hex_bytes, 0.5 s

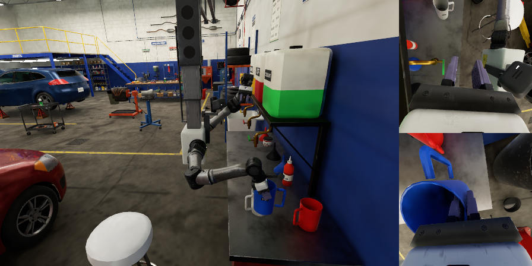R 311 639 825, 41 91 -6, -19 3 -98, 10. L 310 282 1439, -24 84 -49, -97 -15 20, 32. Camera 931, -1 34 94, 100 4 0

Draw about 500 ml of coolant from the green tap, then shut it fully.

7AA25C7EF8E27EA652FFF800800800800800800A9A
